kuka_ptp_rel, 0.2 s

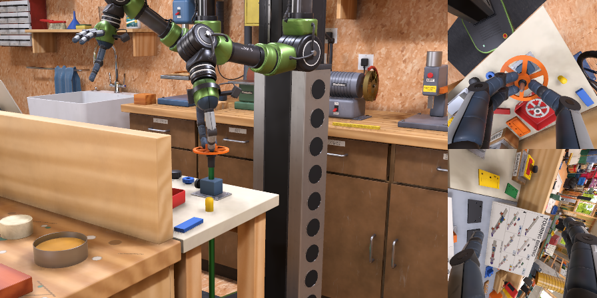R joints 13 -8 134 1 -110 -47, 498 -232 307, 71 34 -61, 44 47 77, 126, tips 0 -75 146, 12 74 147, -12 74 147. L joints 1 -7 109 -33 -87 -122, 425 290 128, -12 -4 -99, 44 89 -9, 14, tips 0 18 144, 12 -15 146, -12 -11 145. Torso joints 843. Base. Camera 1148 1292 380, -59 -78 -21, -80 61 0

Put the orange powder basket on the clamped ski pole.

L: PTP_REL {A1 0.09, A2 -0.16, A3 -0.80, A4 -0.01, A5 0.85, A6 0.46}
L: GRIP(0.0)
